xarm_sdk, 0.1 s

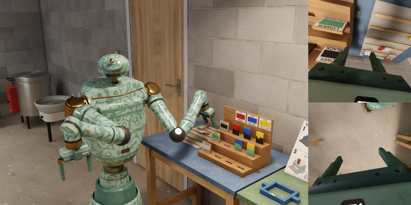R 407 -399 994, 0 0 -100, 0 100 0, 110. L 271 568 945, 3 42 -90, -100 7 0, 63. Base. Camera 1594 -861 1663, -77 57 -29, 60 80 -3
right.set_servo_cartesian([406.9, -399.3, 994.4, 179.9, 0.0, 180.0])
right.set_gripper_position(850)
left.set_servo_cartesian([271.2, 567.9, 944.8, -179.9, 25.2, -94.0])
left.set_gripper_position(487)
base.move(0.0, 0.0, 0.0)

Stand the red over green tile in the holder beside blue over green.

right.set_servo_cartesian([406.8, -399.2, 994.5, 180.0, 0.0, 180.0])
left.set_servo_cartesian([223.0, 592.3, 932.3, -179.9, 18.7, -92.9])
